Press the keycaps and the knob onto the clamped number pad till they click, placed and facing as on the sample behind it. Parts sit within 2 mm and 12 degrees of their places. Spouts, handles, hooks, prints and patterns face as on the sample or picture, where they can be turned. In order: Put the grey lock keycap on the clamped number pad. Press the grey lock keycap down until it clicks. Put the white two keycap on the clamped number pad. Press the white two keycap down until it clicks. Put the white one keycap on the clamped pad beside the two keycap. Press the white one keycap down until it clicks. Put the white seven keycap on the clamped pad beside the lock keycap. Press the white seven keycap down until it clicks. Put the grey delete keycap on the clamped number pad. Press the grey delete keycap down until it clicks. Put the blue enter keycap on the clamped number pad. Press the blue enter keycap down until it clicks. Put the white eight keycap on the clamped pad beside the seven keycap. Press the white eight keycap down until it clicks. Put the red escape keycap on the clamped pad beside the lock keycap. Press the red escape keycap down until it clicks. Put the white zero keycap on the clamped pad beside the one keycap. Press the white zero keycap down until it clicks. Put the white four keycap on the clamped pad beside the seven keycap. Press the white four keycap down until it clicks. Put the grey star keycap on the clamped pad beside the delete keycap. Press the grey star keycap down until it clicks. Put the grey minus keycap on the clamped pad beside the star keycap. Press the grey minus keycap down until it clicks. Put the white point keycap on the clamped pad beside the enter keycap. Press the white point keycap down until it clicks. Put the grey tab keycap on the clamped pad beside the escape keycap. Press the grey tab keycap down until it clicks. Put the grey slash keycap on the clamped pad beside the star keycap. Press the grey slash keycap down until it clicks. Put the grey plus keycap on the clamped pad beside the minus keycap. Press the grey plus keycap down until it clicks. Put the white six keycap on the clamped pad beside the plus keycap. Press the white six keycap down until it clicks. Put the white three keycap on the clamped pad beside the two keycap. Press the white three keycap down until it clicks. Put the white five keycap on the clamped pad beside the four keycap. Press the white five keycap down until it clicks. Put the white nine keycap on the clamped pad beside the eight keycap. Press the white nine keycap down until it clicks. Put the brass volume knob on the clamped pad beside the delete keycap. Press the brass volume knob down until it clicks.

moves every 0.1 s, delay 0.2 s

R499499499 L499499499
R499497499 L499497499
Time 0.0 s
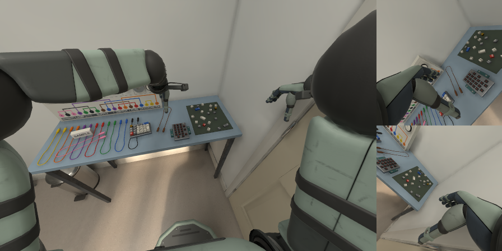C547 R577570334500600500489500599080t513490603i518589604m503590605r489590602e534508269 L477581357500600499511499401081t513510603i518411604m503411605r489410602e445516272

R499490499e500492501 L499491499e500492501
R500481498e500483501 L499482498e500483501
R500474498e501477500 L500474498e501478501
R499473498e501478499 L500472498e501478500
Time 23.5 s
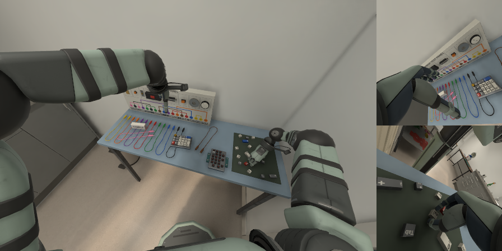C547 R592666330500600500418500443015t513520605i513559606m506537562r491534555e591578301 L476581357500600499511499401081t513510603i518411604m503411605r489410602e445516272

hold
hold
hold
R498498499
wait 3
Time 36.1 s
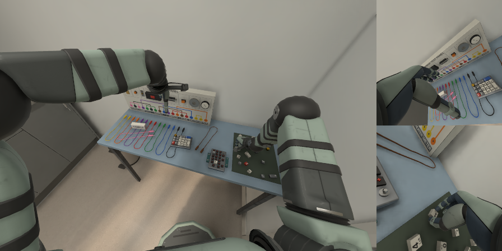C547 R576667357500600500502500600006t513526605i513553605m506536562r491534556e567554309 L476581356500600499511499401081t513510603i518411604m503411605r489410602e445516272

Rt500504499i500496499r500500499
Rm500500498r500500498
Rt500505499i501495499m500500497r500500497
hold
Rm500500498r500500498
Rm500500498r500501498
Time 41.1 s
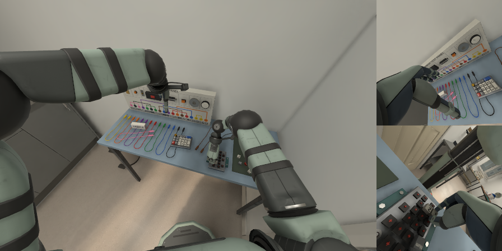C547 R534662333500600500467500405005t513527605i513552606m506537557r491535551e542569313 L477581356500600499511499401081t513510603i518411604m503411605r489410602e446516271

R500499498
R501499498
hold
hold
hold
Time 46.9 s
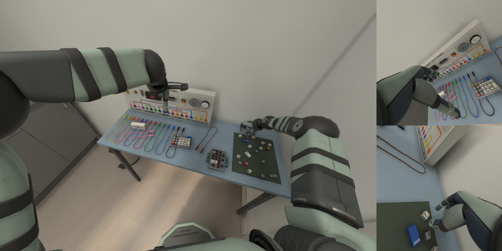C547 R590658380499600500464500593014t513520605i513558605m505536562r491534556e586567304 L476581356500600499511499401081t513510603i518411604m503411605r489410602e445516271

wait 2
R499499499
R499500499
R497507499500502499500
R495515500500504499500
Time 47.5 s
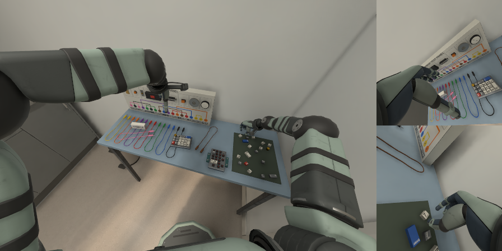C547 R590658380500600500465500594014t513520605i513558605m505536562r491534556e586567304 L476581356500600499511499401081t513510603i518411604m503411605r489410602e445516271

R496517500500503500500
R498515499
R499510498
R499505498
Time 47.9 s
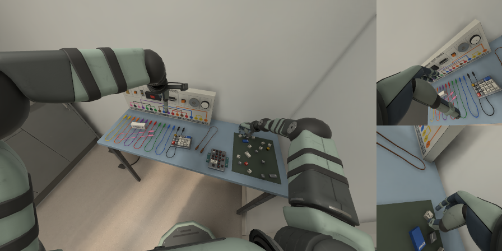C547 R589664381500600500468500595014t513520605i513558605m505536562r491534556e584572305 L476581356500600499511499401081t513510603i518411604m503411605r489410602e445516271

R499501499
hold
hold
hold
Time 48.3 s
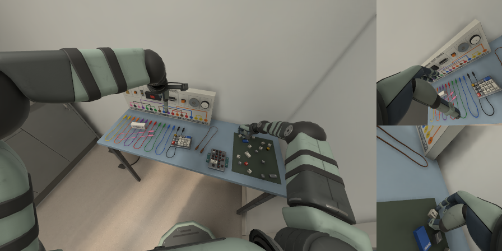C547 R589666381500600500468500595014t513520605i513558605m505536562r491534556e584574305 L476581356500600499511499401081t513510603i518411604m503411605r489410602e445516271

hold
hold
hold
R498498498
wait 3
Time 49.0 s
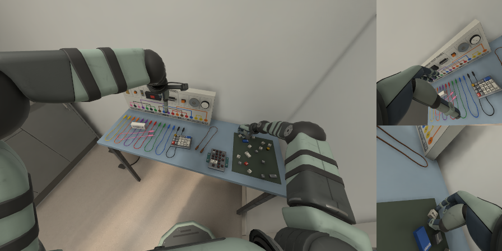C547 R588666381500600500468500595014t513520605i513558605m505536562r491534556e584573305 L476581356500600499511499401081t513510603i518411604m503411605r489410602e445516271

Rt500504500i500497500
Rt500506500i500496500
Ri500496500
Rt500506500i500495500
Rt500505500i500495500
Rt500505500
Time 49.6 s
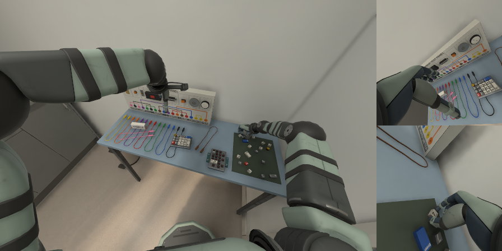C547 R588666381500600500468500595006t513526605i513554605m505536562r491534556e584573305 L476581356500600499511499401081t513510603i518411604m503411605r489410602e445516271

Rt500504499i501497499
Rt500505498i501496498m500500498r500500498
R500493498
R499482498m500500497r500500497
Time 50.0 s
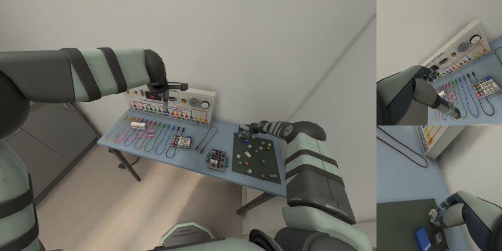C547 R588666381500600500468500595004t513528605i513553605m505536561r491534555e584573305 L476581356500600499511499401081t513510603i518411604m503411605r489410602e445516271

R498475498501501500500i500496499
R496476497500503500500
R491481493500509500500m500500498r500501498
R483486488500519500500
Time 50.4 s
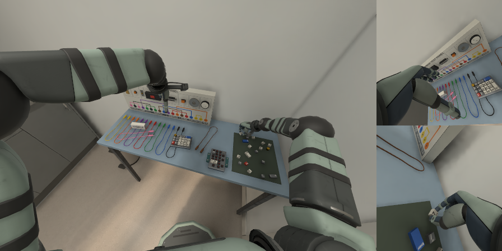C547 R588659380500600500470500595004t513528605i513553605m505536559r491534552e584565305 L476581356500600499511499401081t513510603i518411604m503411605r489410602e445516271

R474491480499529500500e485466499
R466495474499539500500
R462497470500545500500
R460499468500547499500
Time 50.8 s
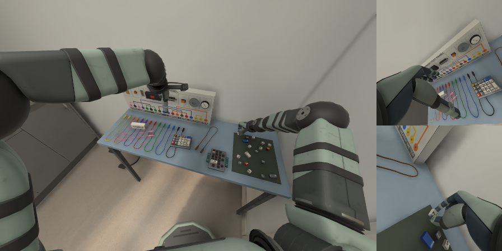C547 R577655372499600500517500599004t513528605i513553605m505536557r491535551e578551304 L476581356500600499511499401081t513510603i518411604m503411605r489410602e445516272

R459499468499548499500
R459501468499549500500
R459501468499550500500
R460501467499550500500
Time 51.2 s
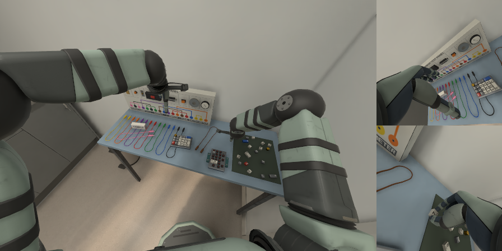C547 R563655361500600500569500573004t513528605i513553605m505536557r491535551e560549308 L476582357500600499511499401081t513510603i518411604m503411605r489410602e446516272

R460501467499550500500
R460503467499549500500e452523501
R463504470499545500500e453517496
R470503476500536500500e462514495
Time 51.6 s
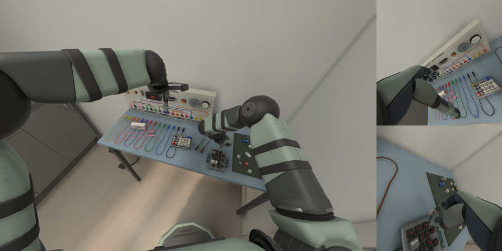C547 R546655349500600500599500511004t513528605i513553605m505536557r491535551e540557311 L477581356500600499511499401081t513510603i518411604m503411605r489410602e446516272

R480501483500525500500e475510496
R489501490499515500500
R496500495
R499500497500502501500
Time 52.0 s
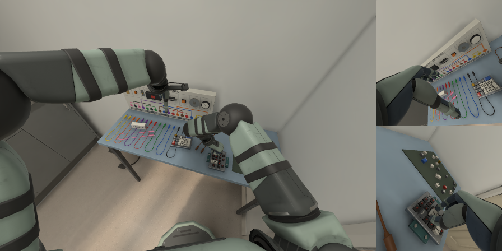C547 R537656342501600500596499472004t513528605i513553605m505536557r491535551e530560309 L477581356500600499511499401081t513510603i518411604m503411605r489410602e446516272

hold
hold
hold
hold
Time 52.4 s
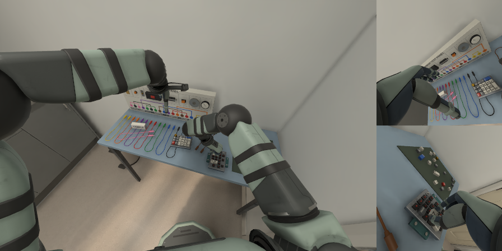C547 R537656342500600500596500471004t513528605i513553605m505536557r491535551e530560309 L477581356500600499511499401081t513510603i518411604m503411605r489410602e446516272

R501500499
R502500500
hold
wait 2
R499505498
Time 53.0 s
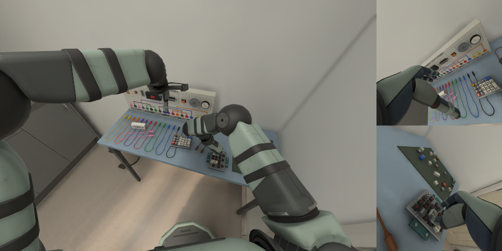C547 R537656342500600500596500471004t513528605i513553605m505536557r491535551e530561309 L477581356500600499511499401081t513510603i518411604m503411605r489410602e446516272

R498510498
R498513498
R499511499
R500507499
R500503499
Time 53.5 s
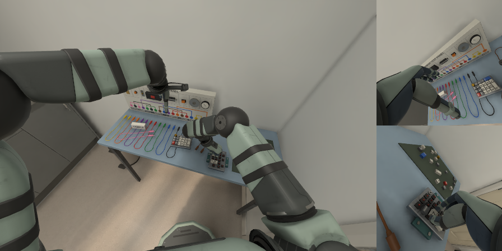C547 R537660342500600500596500471004t513528605i513553605m505536557r491535551e529565310 L477581356500600499511499401081t513510603i518411604m503411605r489410602e446516272

R501501498500501500500
hold
hold
hold
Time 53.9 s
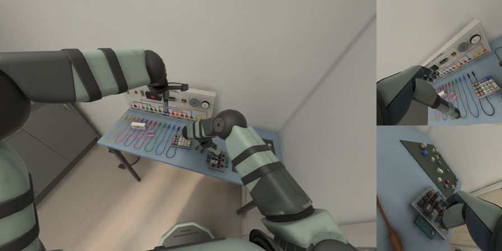C547 R537662342500600500595500470004t513528605i513553605m505536557r491535551e529566310 L477581356500600499511499401081t513510603i518411604m503411605r489410602e446516272

R500500499t500502500i500498500
Rt500501500i500501500
R500500499t500499500
hold
Rt500499500i500501500
Rt500498500i500501500
R500497499t500496500i500505500
R500494499t500496500i500504500
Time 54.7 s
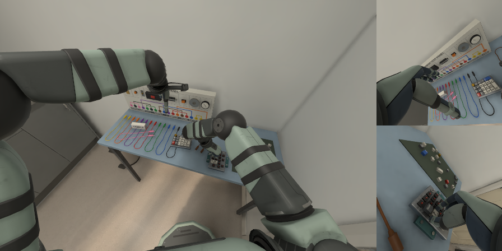C547 R536662342500600500595500470007t512526605i513555605m505536557r491535551e528566310 L477581356500600499511499401081t513510603i518411604m503411605r489410602e446516272

R499491499501500501500t500495500i500502500m500500502r500499502
R498490498501500502500r500499503
R495492499502500505500r500499504
R492494500502500508500m500500502
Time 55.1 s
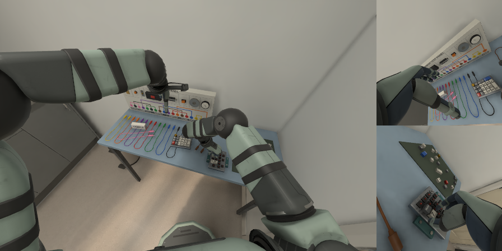C547 R536659342498600501595502470014t512521605i513558605m505536559r491534553e530563310 L477581356500600499511499401081t513510603i518411604m503411605r489410602e446516272

R493496500502500508500
R495498500502500507500m500500502r500500501
R497499499m500500502
hold
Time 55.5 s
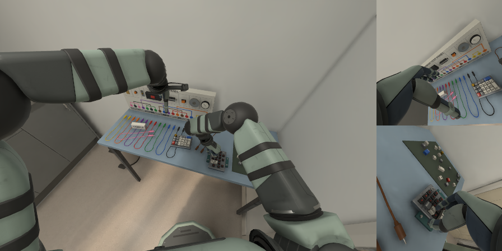C547 R533658342488599504595512470014t512520605i513558605m505536561r491534555e535559310 L477581356500600499511499401081t513510603i518411604m503411605r489410602e446516272

hold
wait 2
R500502499
R499505499
R499507499
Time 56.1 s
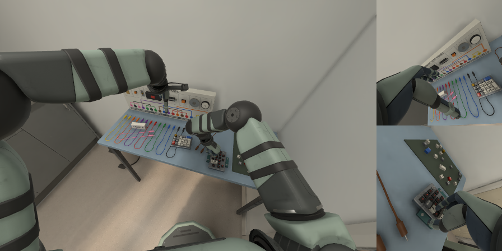C547 R532658343487599504594514470014t512520605i513558605m505536562r491534555e536559310 L477581356500600499511499401081t513510603i518411604m503411605r489410602e446516272

R500507499
R500509498
R500511498i499503501
R500511498i499506502
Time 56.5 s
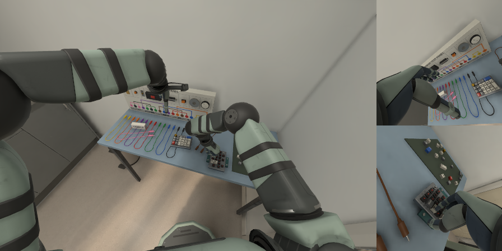C547 R533660343488599505594513470012t512520605i513554604m505536562r491534555e535561311 L477581357500600499511499401081t513510603i518411604m503411605r489410602e446516272

hold
R498510499i498510503
Ri498512504
Ri498513504
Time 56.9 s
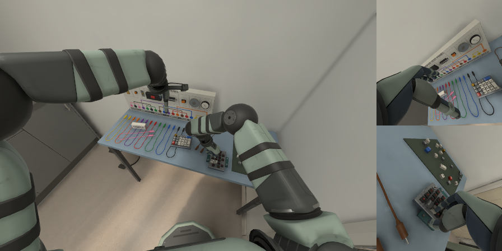C547 R533660344489599505594512470011t512520605i513551603m505536562r491534555e535561312 L477581357500600500511500401081t513510603i518411604m503411605r489410602e446516273

R498512499i498514503
R498515499499499502500i499515503
Ri499516502
Ri499517503
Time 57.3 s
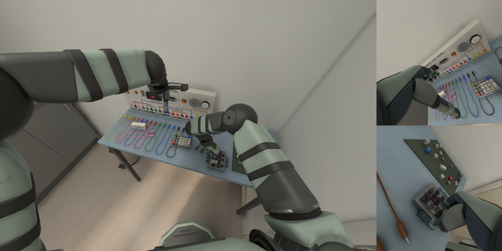C547 R533660344489599505594512469011t512520605i513552604m505536562r491534555e535561312 L477581357500600500511500401081t513510603i518411604m503411605r489410602e446516274

Ri498518502
Ri498519502
R499516498i499520502
R499517498i499520502
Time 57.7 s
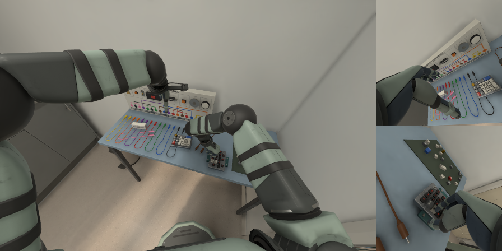C547 R533660344489599505595512470012t512520605i513554604m505536562r491534555e534562312 L477581358500600500511500401081t513510603i518411604m503411605r489410602e446516274

R499518498i499521502
Ri499522502
Ri499523502
hold
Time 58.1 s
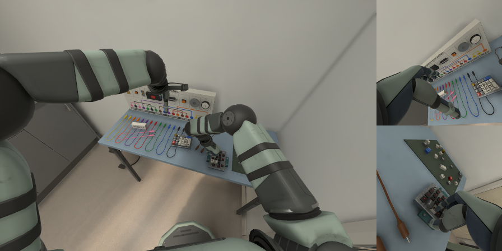C547 R533660345489599506595512470012t512520605i513554604m505536562r491534555e534562313 L477581358500600500511500401081t513510603i518411604m503411605r489410602e446516274

Ri499524502
R500516498i498525502
R500507498
R500497498
R502494498
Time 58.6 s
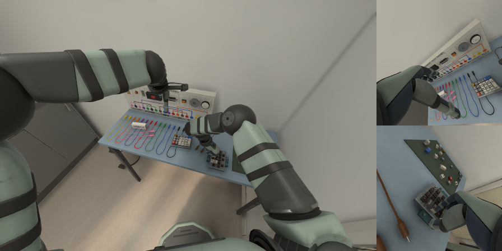C547 R532659344489599505595512470014t512520605i513557605m505536562r491534555e534561312 L477581358500600499511499401081t513510603i518411604m503411605r489410602e447516274

R505493497
R508491497500499501500i501490500
R514491498500497500500i501482500
R527495501500495499500i501482499
